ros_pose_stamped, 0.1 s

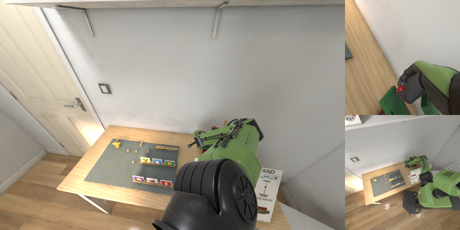R 200 -686 100, -21 -33 -92, 61 -78 14, 13, tips 15 32 124, 25 59 125, 6 61 126, -11 43 56. Base. Head -60 39. Camera 92 -75 822, 39 -68 -63, -87 -50 0
pose: {position: {x: 0.2000, y: -0.6864, z: 0.0996}, orientation: {x: 0.930, y: 0.308, z: -0.156, w: 0.127}}
gripper: {position: 0.0129}
thumb: {thumb_x: 0.0154, thumb_y: 0.0317, thumb_z: 0.1242}
index: {index_x: 0.0246, index_y: 0.0587, index_z: 0.1251}
middle: {middle_x: 0.0060, middle_y: 0.0605, middle_z: 0.1257}
ring: {ring_x: -0.0108, ring_y: 0.0427, ring_z: 0.0555}
base: {forward: 0.0000, left: 0.0000, turn_left: 0.000}
head: {pan: -1.053, tilt: 0.677}

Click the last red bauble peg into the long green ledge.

pose: {position: {x: 0.1985, y: -0.6863, z: 0.0987}, orientation: {x: 0.935, y: 0.301, z: -0.144, w: 0.123}}
gripper: {position: 0.0000}
thumb: {thumb_x: 0.0169, thumb_y: 0.0431, thumb_z: 0.1210}
index: {index_x: 0.0229, index_y: 0.0516, index_z: 0.1228}
middle: {middle_x: 0.0059, middle_y: 0.0556, middle_z: 0.1240}
ring: {ring_x: -0.0108, ring_y: 0.0427, ring_z: 0.0556}
head: {pan: -1.051, tilt: 0.677}
